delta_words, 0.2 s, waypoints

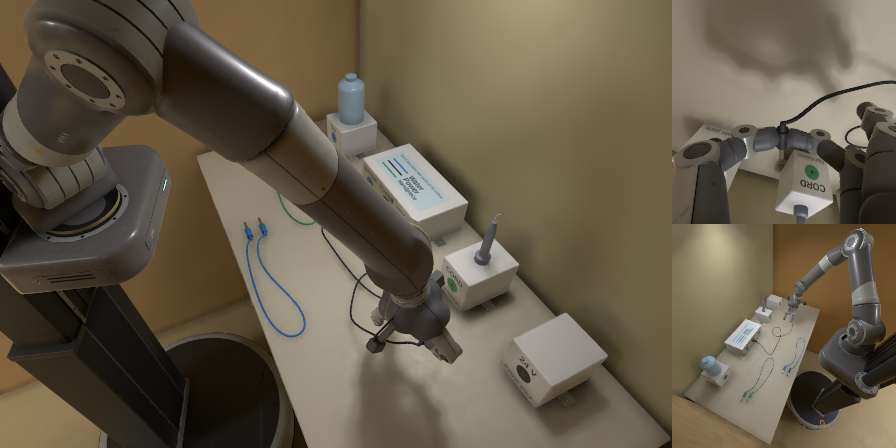R 137 714 385, 25 97 7, -63 10 77, 6, tips 0 -17 158, 30 94 177, 0 12 161, -30 94 177. Base. Camera 816, -3 72 69, 100 3 0

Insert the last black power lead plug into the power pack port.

R right 27 down 12 near 45 tipnear 1 cw 5 tipright 1 close 6t500511494i500500499m500482490r500500499 B500500500
